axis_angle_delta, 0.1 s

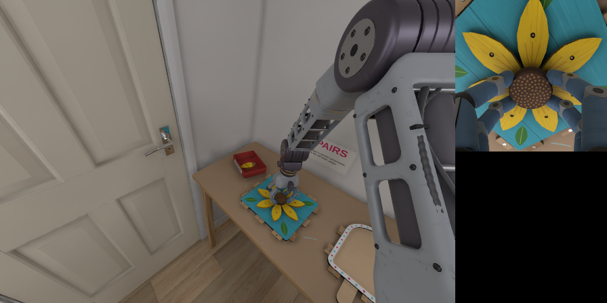R 782 113 38, 0 0 -100, 35 -94 0, 38, tips 19 -27 146, 18 26 146, -18 26 146, -18 -28 146. Head 15 37. Camera 278 212 634, 77 21 -60, 26 -97 0

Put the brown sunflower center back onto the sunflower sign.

position: -0.1 0.0 -0.1; rotation: 0.00 0.00 -1.00 29.5; gripper: 2.3; thumb: -0.1 1.3 -0.4; index: 0.1 -1.8 -0.6; middle: 0.1 -2.1 -0.7; ring: 0.1 2.0 -0.6
